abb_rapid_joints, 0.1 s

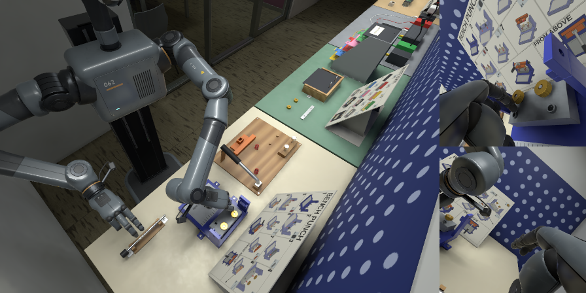R joints -17 88 -24 136 -27 -36 102, 479 -242 141, 49 7 -87, 86 13 50, 96, tips 17 -13 122, 29 106 123, 6 107 125, -13 40 67. L joints 88 18 -96 61 -122 95 -76, 601 49 59, -5 30 -95, -71 -68 -18, 44, tips 17 -3 124, 27 -83 125, 6 -44 75, -13 -40 66. Torso joints 671. Base. Camera 822 -183 874, -44 40 -80, 64 77 4
T_ROB_R: MoveAbsJ [-17.3,88.3,-23.6,136.3,-27.1,-36.3,102.5], vmax, fine, tool0;
T_ROB_R: g_MoveTo 96.0;
T_ROB_R: Set_thumb [16.8,-13.0,121.8];
T_ROB_R: Set_index [29.1,106.0,123.5];
T_ROB_R: Set_middle [5.6,107.0,124.6];
T_ROB_R: Set_ring [-13.1,40.0,66.9];
T_ROB_L: MoveAbsJ [87.9,18.1,-95.9,61.4,-122.4,95.2,-75.7], vmax, fine, tool0;
T_ROB_L: g_MoveTo 43.6;
T_ROB_L: Set_thumb [16.9,-3.3,123.6];
T_ROB_L: Set_index [26.8,-82.8,124.9];
T_ROB_L: Set_middle [5.6,-43.9,75.4];
T_ROB_L: Set_ring [-13.1,-40.1,66.5];
Set_torso [671.2];
Set_base [0.0,0.0,0.0];

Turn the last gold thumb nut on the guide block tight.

T_ROB_R: MoveAbsJ [-17.5,88.4,-23.4,136.3,-27.0,-36.2,102.6], vmax, fine, tool0;
T_ROB_R: Set_thumb [16.8,-12.7,121.9];
T_ROB_R: Set_index [29.1,105.9,123.5];
T_ROB_R: Set_ring [-13.0,40.1,67.2];
T_ROB_L: MoveAbsJ [87.7,19.0,-96.0,60.6,-122.4,94.4,-76.8], vmax, fine, tool0;
T_ROB_L: g_MoveTo 45.7;
T_ROB_L: Set_thumb [16.9,-3.9,123.6];
T_ROB_L: Set_index [26.8,-87.8,124.9];
T_ROB_L: Set_middle [5.6,-43.8,75.8];
T_ROB_L: Set_ring [-13.2,-40.2,66.3];
Set_base [0.0,0.0,0.1];
